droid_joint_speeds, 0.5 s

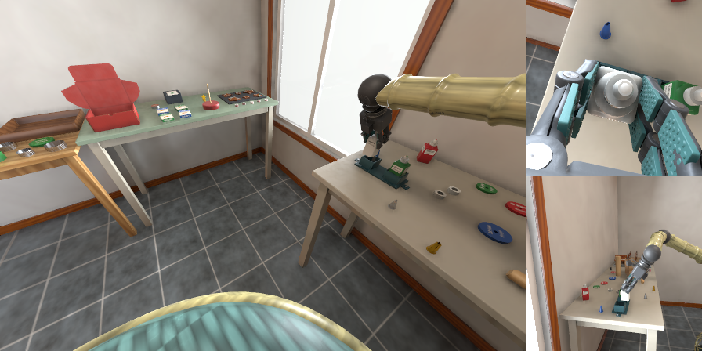R joints 117 0 73 78 86 78 89, 848 227 996, 55 -12 -83, -20 -98 0, 42. Torso joints 470. Base. Camera 107 63 1328, 52 57 -64, 74 -68 0

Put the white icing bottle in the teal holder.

[-0.08, -0.02, -0.05, -0.11, -0.03, -0.06, -0.07, 0.69, 0.000, 0.000, 0.000, 0.000]
